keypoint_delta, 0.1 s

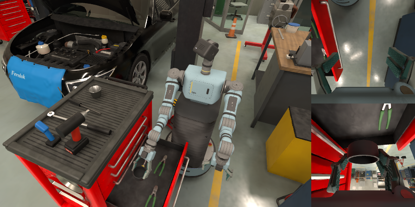R -82 989 546, -36 73 -58, 85 0 -53, 73. L 341 937 515, 0 100 0, 92 0 -39, 120. Camera 1707, 1 64 76, 100 -1 0

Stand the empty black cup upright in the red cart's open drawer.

R500521501508499494491499505 L500521500
